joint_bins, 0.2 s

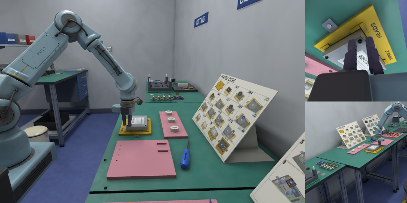R joints 34 42 -37 113 29 45 93, 289 -407 873, 0 0 -100, 36 93 0, 16. Torso joints 506. Base. Camera -508 -496 1219, 96 -3 -29, -3 -100 0

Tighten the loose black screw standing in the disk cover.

143 122 152 127 107 118 64 57 128 128 128 128
